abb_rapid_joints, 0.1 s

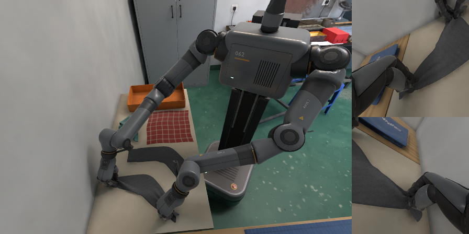R joints 31 37 -20 60 52 -49 -14, 681 -382 18, -1 -1 -100, 96 27 -1, 0, tips 16 37 124, 24 53 125, 6 52 125, -13 47 121. L joints 56 6 -72 52 28 -46 53, 655 -105 17, 0 0 -100, -93 36 0, 0, tips 14 -41 124, 24 -50 125, 6 -52 124, -13 -48 121. Torso joints 714. Base. Camera 808 71 780, -58 -40 -71, -52 85 -4
T_ROB_R: MoveAbsJ [31.0,36.9,-19.6,60.0,51.9,-49.0,-14.4], vmax, fine, tool0;
T_ROB_R: g_MoveTo 0.0;
T_ROB_R: Set_thumb [16.1,37.4,124.0];
T_ROB_R: Set_index [24.0,53.3,125.2];
T_ROB_R: Set_middle [5.6,51.5,125.2];
T_ROB_R: Set_ring [-12.6,47.4,120.8];
T_ROB_L: MoveAbsJ [56.1,5.6,-72.2,51.9,28.4,-45.6,52.7], vmax, fine, tool0;
T_ROB_L: g_MoveTo 0.0;
T_ROB_L: Set_thumb [14.2,-41.2,123.5];
T_ROB_L: Set_index [23.7,-50.1,124.8];
T_ROB_L: Set_middle [5.6,-52.1,124.4];
T_ROB_L: Set_ring [-12.6,-47.7,121.3];
Set_torso [714.2];
Set_base [0.0,0.0,0.0];

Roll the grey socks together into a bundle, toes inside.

T_ROB_R: MoveAbsJ [29.0,38.5,-18.8,65.1,51.2,-51.3,-12.1], vmax, fine, tool0;
T_ROB_R: Set_thumb [22.2,73.9,105.4];
T_ROB_R: Set_index [22.0,32.0,114.3];
T_ROB_R: Set_middle [5.6,39.5,119.1];
T_ROB_R: Set_ring [-12.4,47.4,120.6];
T_ROB_L: MoveAbsJ [55.6,8.2,-71.1,57.7,27.6,-49.2,53.4], vmax, fine, tool0;
T_ROB_L: Set_thumb [22.0,-76.1,104.5];
T_ROB_L: Set_index [21.9,-29.2,114.4];
T_ROB_L: Set_middle [5.6,-41.4,119.3];
T_ROB_L: Set_ring [-12.2,-47.7,121.3];
